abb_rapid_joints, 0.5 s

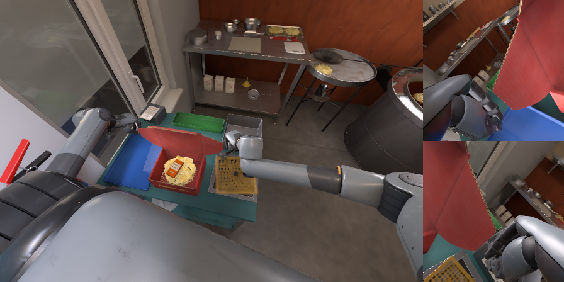R joints 60 32 -95 99 15 -47 78, 511 94 186, 6 5 -100, 82 57 8, 0, tips 16 44 122, 24 55 125, 6 54 124, -13 51 121. L joints -20 43 22 99 71 -57 -36, 428 547 191, 9 -2 -100, -96 25 -9, 0, tips 17 -40 124, 24 -52 125, 6 -50 124, -13 -51 121. Torso joints 874. Base. Head 22 55. Camera 117 27 798, 53 21 -82, 37 -93 0
T_ROB_R: MoveAbsJ [60.4,32.4,-94.6,99.3,15.3,-47.5,78.4], vmax, fine, tool0;
T_ROB_R: g_MoveTo 0.0;
T_ROB_R: Set_thumb [15.8,43.6,121.7];
T_ROB_R: Set_index [24.2,54.8,125.0];
T_ROB_R: Set_middle [5.6,53.6,124.0];
T_ROB_R: Set_ring [-13.0,51.5,121.1];
T_ROB_L: MoveAbsJ [-19.7,43.2,22.1,98.8,70.6,-56.8,-36.4], vmax, fine, tool0;
T_ROB_L: g_MoveTo 0.0;
T_ROB_L: Set_thumb [16.8,-40.1,123.7];
T_ROB_L: Set_index [23.9,-51.5,124.8];
T_ROB_L: Set_middle [5.6,-50.3,124.1];
T_ROB_L: Set_ring [-12.9,-51.3,121.4];
Set_torso [873.7];
Set_base [0.0,0.0,0.0];
Set_head [21.9,54.9];

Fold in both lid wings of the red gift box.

T_ROB_R: MoveAbsJ [59.3,30.8,-95.6,103.2,12.1,-52.5,81.3], vmax, fine, tool0;
T_ROB_R: Set_thumb [15.8,44.9,121.2];
T_ROB_R: Set_index [24.1,53.2,124.5];
T_ROB_R: Set_middle [5.6,52.7,124.0];
T_ROB_R: Set_ring [-12.6,51.4,121.1];
T_ROB_L: MoveAbsJ [-26.7,39.9,22.8,107.9,67.6,-55.6,-33.0], vmax, fine, tool0;
T_ROB_L: g_MoveTo 0.5;
T_ROB_L: Set_thumb [17.7,-43.2,122.9];
T_ROB_L: Set_index [23.9,-49.2,124.0];
T_ROB_L: Set_middle [5.6,-49.6,123.6];
T_ROB_L: Set_ring [-12.5,-51.2,121.4];
